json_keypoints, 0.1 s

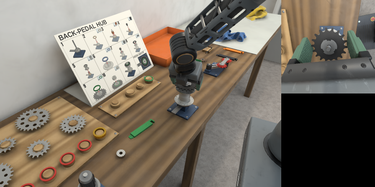R 409 -125 128, -1 -50 -87, -100 2 0, 78. Camera 256 519 548, 38 -71 -59, -89 -46 -2
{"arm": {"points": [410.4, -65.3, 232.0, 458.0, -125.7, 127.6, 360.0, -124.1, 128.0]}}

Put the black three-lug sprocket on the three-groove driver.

{"arm": {"points": [410.7, -65.6, 231.4, 465.6, -125.7, 126.7, 352.6, -124.0, 127.4]}}
